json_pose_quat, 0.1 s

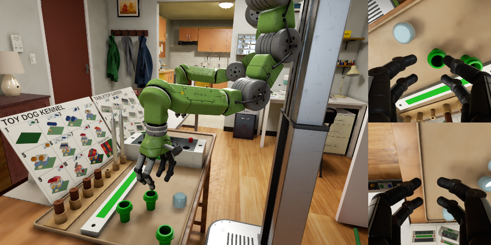R 457 -275 127, 0 0 -100, 0 100 0, 24, tips 18 -20 146, 18 20 147, -18 20 147, -18 -20 146. L 353 398 102, 3 -3 -100, 44 90 -1, 41, tips 18 29 147, 18 -28 147, -18 -28 147, -18 28 147. Base. Camera 140 927 453, 23 -93 -29, -97 -25 3
{"right": {"position": [0.457, -0.275, 0.127], "rotation": [0.002, 0.001, 1.000, -0.001], "gripper": 0.024, "thumb": [0.018, -0.020, 0.146], "index": [0.018, 0.020, 0.147], "middle": [-0.018, 0.020, 0.147], "ring": [-0.018, -0.020, 0.146]}, "left": {"position": [0.353, 0.398, 0.102], "rotation": [0.018, 0.227, 0.974, -0.009], "gripper": 0.041, "thumb": [0.018, 0.029, 0.147], "index": [0.018, -0.028, 0.147], "middle": [-0.018, -0.028, 0.147], "ring": [-0.018, 0.028, 0.147]}, "base": [0.000, 0.000, 0.000]}

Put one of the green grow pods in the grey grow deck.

{"right": {"thumb": [0.018, -0.019, 0.147], "index": [0.018, 0.019, 0.147], "ring": [-0.018, -0.019, 0.146]}, "left": {"position": [0.326, 0.447, 0.096], "rotation": [0.011, 0.150, 0.989, -0.004], "middle": [-0.018, -0.028, 0.146]}}
